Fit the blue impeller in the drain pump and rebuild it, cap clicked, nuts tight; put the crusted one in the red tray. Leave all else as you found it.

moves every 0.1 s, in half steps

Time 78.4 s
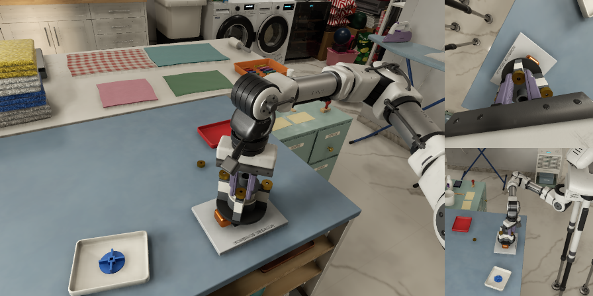C536 R516612361500600500401500512023e594564406

R501494496498390501500
R501494496498390501500e500498500
R501494498500390500500
R501494498500390500500
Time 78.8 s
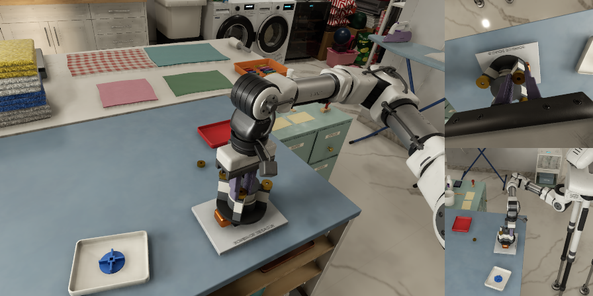C536 R516612361500600500421500439023e594566406

R501494498498390501500e498510501
R503492497498396501500e503482497
R501496498500432500500e503476497
hold
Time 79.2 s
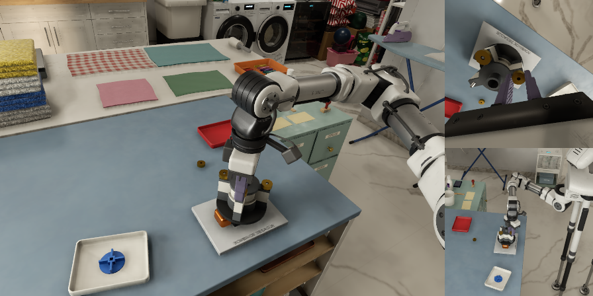C536 R516611361499600500476500403023e594565406

R502500499499496498500
hold
hold
R502486499500500500500
